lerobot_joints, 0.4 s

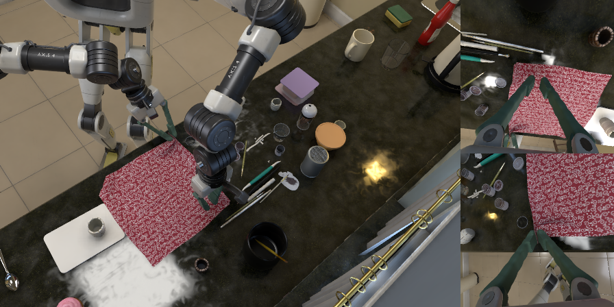R joints 96 -17 -91 85 -60 -30 -47, 388 292 28, 14 51 -85, 73 -63 -26, 1. L joints -42 141 41 86 -57 19 1, 608 435 61, 1 2 -100, 72 -69 0, 12. Torso joints 487. Camera 1053 414 1065, -52 6 -85, -8 99 12
{"right_j1.pos": 96.0, "right_j2.pos": -17.0, "right_j3.pos": -91.4, "right_j4.pos": 84.7, "right_j5.pos": -59.8, "right_j6.pos": -29.8, "right_j7.pos": -46.6, "right_grip.pos": 1, "left_j1.pos": -42.4, "left_j2.pos": 141.1, "left_j3.pos": 40.6, "left_j4.pos": 85.9, "left_j5.pos": -56.8, "left_j6.pos": 18.8, "left_j7.pos": 1.4, "left_grip.pos": 10, "t1.pos": 486.8}

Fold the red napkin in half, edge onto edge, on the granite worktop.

{"right_j1.pos": 96.0, "right_j2.pos": -17.1, "right_j3.pos": -91.4, "right_j4.pos": 84.7, "right_j5.pos": -59.9, "right_j6.pos": -29.8, "right_j7.pos": -46.5, "right_grip.pos": 0, "left_j1.pos": -41.0, "left_j2.pos": 138.2, "left_j3.pos": 39.1, "left_j4.pos": 87.8, "left_j5.pos": -56.7, "left_j6.pos": 18.5, "left_j7.pos": -0.7, "left_grip.pos": 26, "t1.pos": 486.8}
